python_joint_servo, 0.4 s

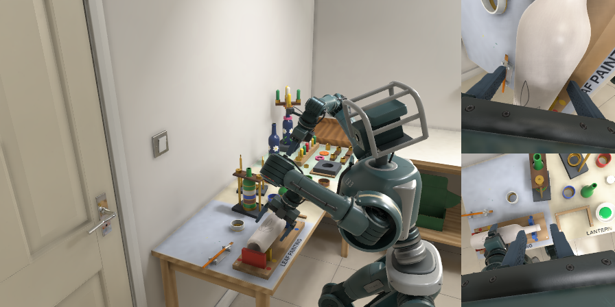R joints 134 44 -86 121 -71 103 88, 357 -164 1083, 42 -10 -90, -19 -98 2, 40. L joints 120 4 -119 119 -101 73 19, 399 21 830, 50 16 -85, -86 15 -48, 103. Torso joints 258. Base. Camera 68 1338 1708, 32 -87 -38, -94 -33 -4
right.servo_j([2.336, 0.771, -1.503, 2.112, -1.231, 1.794, 1.539])
right.gripper.move(0.040)
left.servo_j([2.091, 0.065, -2.085, 2.074, -1.766, 1.278, 0.325])
left.gripper.move(0.103)
torso.move(0.258)
base.move(0.000, 0.000, 0.000)

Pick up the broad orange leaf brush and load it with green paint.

right.servo_j([2.336, 0.768, -1.503, 2.110, -1.231, 1.794, 1.539])
left.servo_j([2.153, 0.336, -1.963, 2.090, -1.605, 1.197, 0.027])
